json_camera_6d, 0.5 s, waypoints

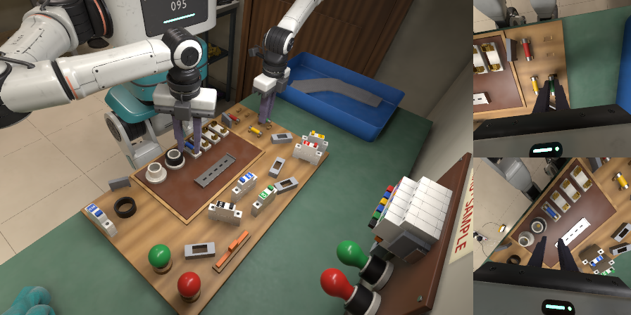R -122 -28 685, -8 67 74, 99 10 2, 30. L 93 -133 892, -7 68 73, 63 -54 56, 12. Base. Camera 613, 8 -67 -74
{"right": {"position": [-0.122, -0.028, 0.685], "rotation": [0.063, -0.733, 0.677, 0.995, 0.099, 0.016], "gripper": 0.030}, "left": {"position": [0.093, -0.133, 0.892], "rotation": [-0.773, -0.503, 0.386, 0.630, -0.539, 0.559], "gripper": 0.012}, "base": [0.000, 0.000, 0.000]}

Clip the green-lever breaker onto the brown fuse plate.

{"right": {"position": [0.049, 0.039, 0.625], "rotation": [0.607, -0.553, 0.572, 0.791, 0.490, -0.366], "gripper": 0.030}, "left": {"position": [-0.047, -0.104, 0.807], "rotation": [-0.773, -0.504, 0.385, 0.630, -0.540, 0.558], "gripper": 0.000}, "base": [0.000, 0.000, 0.000]}
